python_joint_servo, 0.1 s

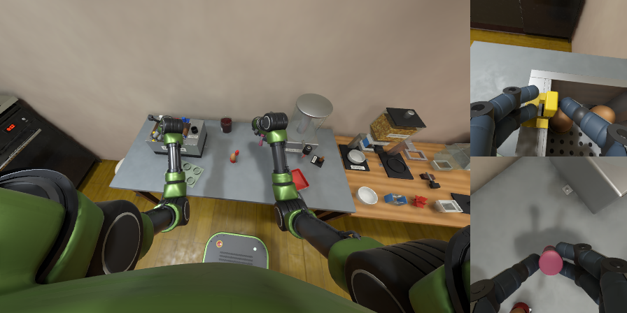R joints -16 21 100 14 -79 132, 652 -68 159, 31 -18 -93, -52 -86 0, 15, tips 0 -16 145, 12 16 146, -12 16 146. L joints 13 14 101 -29 -63 152, 588 495 162, -2 74 -68, 100 4 1, 23, tips 0 21 145, 12 -19 147, -12 -19 147. Torso joints 617. Base. Camera 103 10 808, 52 7 -85, 12 -99 0
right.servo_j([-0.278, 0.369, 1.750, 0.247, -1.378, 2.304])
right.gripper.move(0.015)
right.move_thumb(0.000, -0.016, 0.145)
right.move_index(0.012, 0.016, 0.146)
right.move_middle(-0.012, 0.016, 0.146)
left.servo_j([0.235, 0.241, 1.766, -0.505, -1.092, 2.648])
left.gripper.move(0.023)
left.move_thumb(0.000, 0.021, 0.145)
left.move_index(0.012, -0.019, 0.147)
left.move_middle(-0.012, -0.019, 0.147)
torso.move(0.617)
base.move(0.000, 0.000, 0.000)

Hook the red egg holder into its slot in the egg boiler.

right.gripper.move(0.000)
right.move_thumb(0.000, -0.005, 0.141)
right.move_index(0.012, 0.005, 0.142)
right.move_middle(-0.012, 0.005, 0.142)
left.servo_j([0.234, 0.243, 1.769, -0.504, -1.096, 2.646])
left.gripper.move(0.024)
left.move_middle(-0.012, -0.020, 0.147)
